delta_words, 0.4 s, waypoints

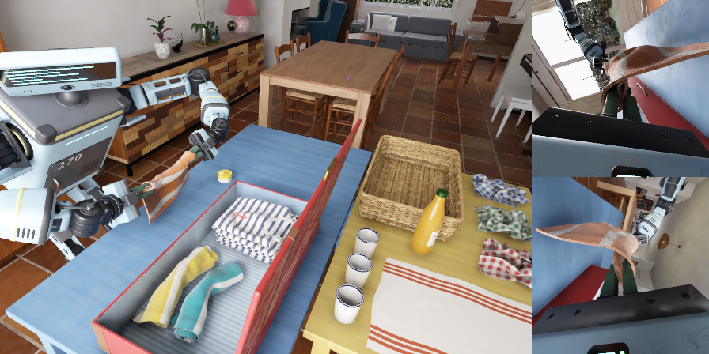R -333 582 817, 42 17 89, -35 -87 34, 9. L -246 581 997, -43 17 -88, 49 87 -7, 10. Base. Camera 740, 2 54 84, 100 -4 0

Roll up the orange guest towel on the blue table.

R left 1 down 1 tipaway 0 close 4 L away 1 tipaway 0 close 4 B500500500
